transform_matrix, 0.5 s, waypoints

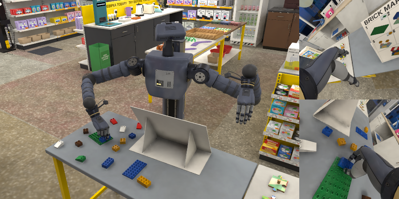R 488 -251 30, 1 -1 -100, 42 91 -1, 14, tips 15 27 125, 15 68 125, 7 45 63, -10 43 56, -22 42 51. L 381 477 260, 0 0 -100, -100 0 0, 96, tips 15 12 123, 21 -106 124, 4 -106 125, -13 -107 122, -28 -104 102. Base. Camera 1548 465 907, -83 -33 -45, -36 93 -2
right matrix: -0.908 0.418 0.008 0.488 0.418 0.908 -0.014 -0.251 -0.013 -0.010 -1.000 0.030; gripper: 0.014; thumb: 0.015 0.027 0.125; index: 0.015 0.068 0.125; middle: 0.007 0.045 0.063; ring: -0.010 0.043 0.056; little: -0.022 0.042 0.051
left matrix: 0.000 -1.000 0.000 0.381 -1.000 0.000 0.000 0.477 0.000 0.000 -1.000 0.260; gripper: 0.096; thumb: 0.015 0.012 0.123; index: 0.021 -0.106 0.124; middle: 0.004 -0.106 0.125; ring: -0.013 -0.107 0.122; little: -0.028 -0.104 0.102
base: 0.000 0.000 0.000

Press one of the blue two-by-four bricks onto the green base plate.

right matrix: -0.909 0.417 0.028 0.487 0.417 0.909 -0.004 -0.251 -0.027 0.008 -1.000 0.018; gripper: 0.000; thumb: 0.018 0.057 0.114; index: 0.019 0.040 0.114; ring: -0.011 0.042 0.056
